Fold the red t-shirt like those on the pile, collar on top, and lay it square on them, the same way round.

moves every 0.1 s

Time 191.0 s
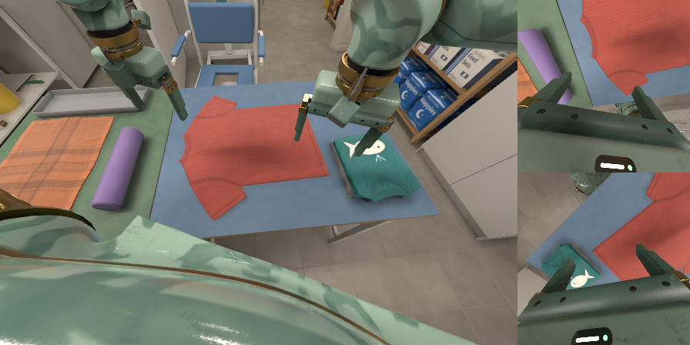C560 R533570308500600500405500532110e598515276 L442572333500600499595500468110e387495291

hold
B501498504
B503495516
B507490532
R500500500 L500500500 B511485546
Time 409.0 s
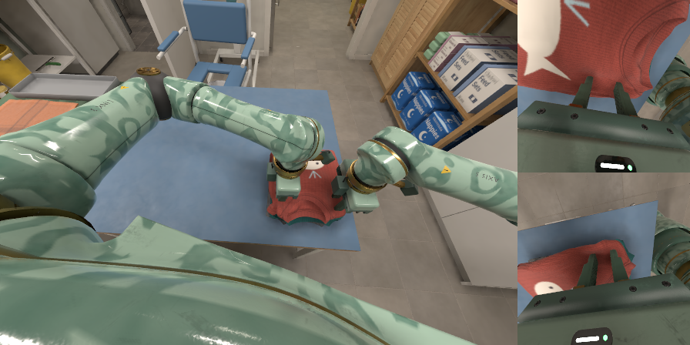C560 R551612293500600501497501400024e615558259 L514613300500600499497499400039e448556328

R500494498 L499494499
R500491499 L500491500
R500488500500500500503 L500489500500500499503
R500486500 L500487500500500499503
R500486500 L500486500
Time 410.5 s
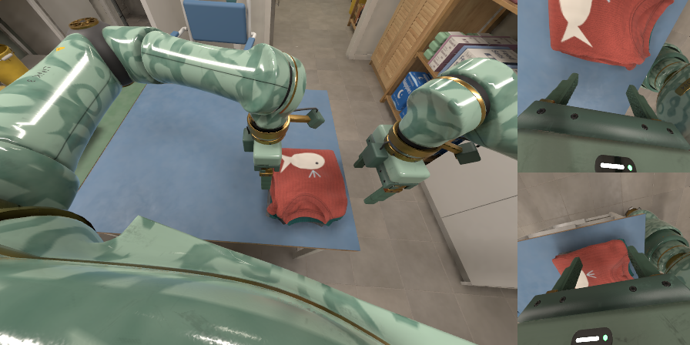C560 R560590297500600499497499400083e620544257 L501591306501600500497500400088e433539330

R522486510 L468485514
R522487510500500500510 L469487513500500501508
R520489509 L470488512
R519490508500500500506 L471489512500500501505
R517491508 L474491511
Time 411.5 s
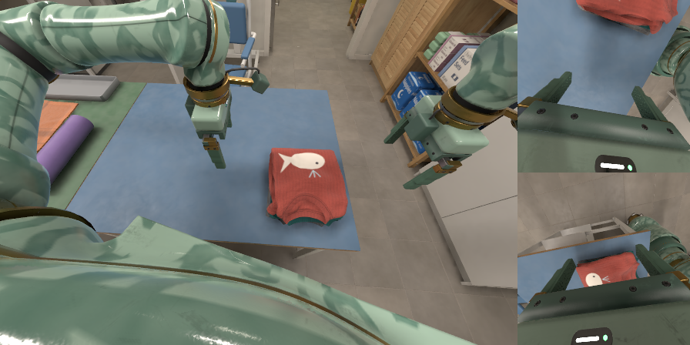C560 R576581305500600499497499400109e624537251 L479581316500600500497500400110e407534323

hold
hold
hold
hold
hold
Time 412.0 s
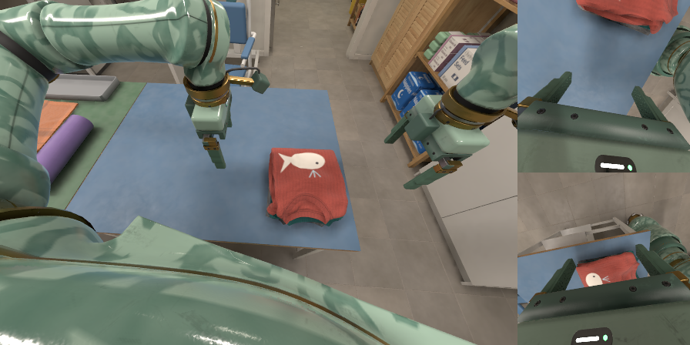C560 R576581305500600499497499400109e624537251 L479581316500600500497500400110e407534323

hold
hold
hold
hold
hold
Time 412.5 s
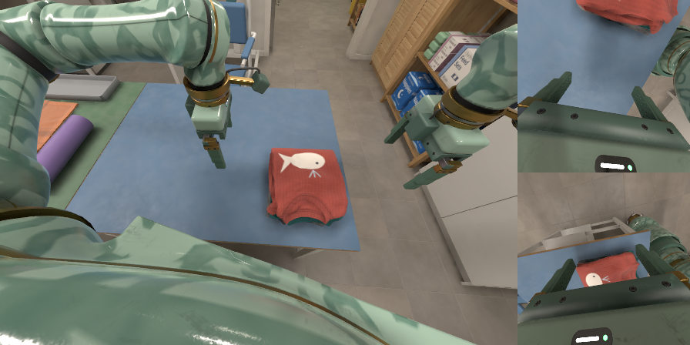C560 R576581305500600499497499400109e624537251 L479581316500600500497500400110e407534323

done
